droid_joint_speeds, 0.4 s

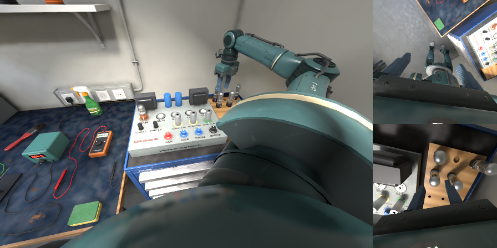R joints 83 95 -74 81 89 -98 0, 324 -632 144, 0 0 -100, -25 -97 0, 46. L joints 162 21 -125 74 -28 110 -137, 360 142 490, 0 0 -100, 0 -100 0, 110. Torso joints 486. Base. Head -49 44. Camera 82 -62 457, 46 -54 -70, -76 -65 0

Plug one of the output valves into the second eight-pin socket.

[-0.15, 0.03, -0.16, 0.03, 0.07, 0.30, 0.01, 0.58, 0.00, 0.00, 0.00, 0.00, 0.00, 0.00, 0.00, 0.00, 0.000, 0.000, 0.000, 0.000, 0.00, 0.00]
